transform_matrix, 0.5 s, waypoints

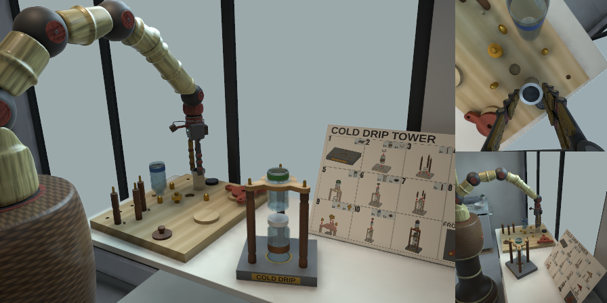R 733 197 917, 1 0 -100, 42 91 0, 51. Base. Camera -122 -916 1403, 64 71 -29, 73 -68 -4
matrix: -0.907 0.422 0.008 0.733 0.422 0.907 -0.002 0.197 -0.008 0.001 -1.000 0.917; gripper: 0.051
base: 0.000 0.000 0.000

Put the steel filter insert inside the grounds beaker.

matrix: -0.907 0.422 0.005 0.706 0.422 0.907 0.004 0.113 -0.003 0.006 -1.000 1.031; gripper: 0.041
